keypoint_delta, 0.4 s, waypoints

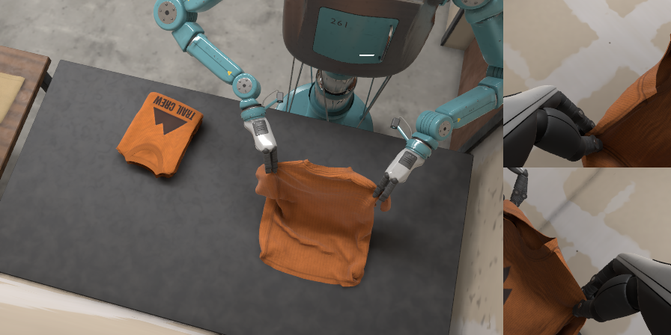R 25 1301 423, 14 79 -59, 20 -61 -77, 0, tips 16 40 126, 22 53 126, 4 48 125. L 304 1287 343, -37 78 -51, 46 63 63, 0, tips 16 -36 125, 22 -49 125, 4 -47 124. Base. Camera 1528, -2 95 31, 100 2 0

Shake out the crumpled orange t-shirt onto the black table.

R500490484495500499496493492t504543476i496471485m501486492 L500500501t505460479i495526485m501511493 B500500500
